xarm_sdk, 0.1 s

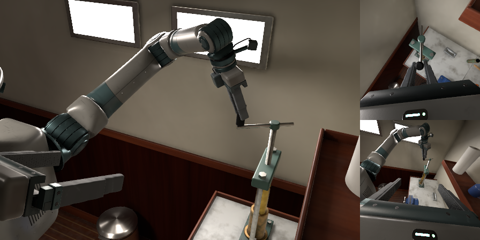R 424 -53 1589, 13 87 -48, 99 -10 9, 128. L 527 503 1433, 28 25 -93, 66 -75 0, 26. Camera 738 -343 1921, -38 77 -52, 90 44 0
right.set_servo_cartesian([423.8, -53.1, 1588.9, 170.0, -60.6, 92.9])
right.set_gripper_position(850)
left.set_servo_cartesian([526.6, 502.5, 1432.9, -180.0, -22.0, 41.3])
left.set_gripper_position(171)

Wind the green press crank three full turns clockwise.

right.set_servo_cartesian([424.9, -51.1, 1588.4, 170.2, -60.5, 92.7])
left.set_servo_cartesian([513.8, 572.9, 1432.7, -179.8, -22.2, 45.4])
left.set_gripper_position(3)
